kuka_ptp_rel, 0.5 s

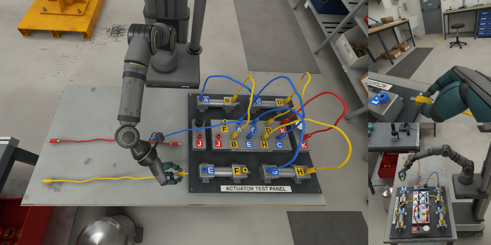R joints 11 48 7 65 58 51 -23, 654 95 891, -12 78 -62, 99 6 -12, 4, tips 12 27 103, 13 49 104, 6 38 53. Torso joints 430. Base. Camera 753 80 1482, -45 4 -89, -2 100 5

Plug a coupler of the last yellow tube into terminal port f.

PTP_REL {A1 3.59, A2 -11.10, A3 0.40, A4 8.47, A5 -9.11, A6 13.06, A7 -16.67}
GRIP(0.0)
SET_thumb({thumb_x 0.8, thumb_y 4.1, thumb_z -1.5})
SET_index({index_x 1.7, index_y -4.7, index_z -1.7})
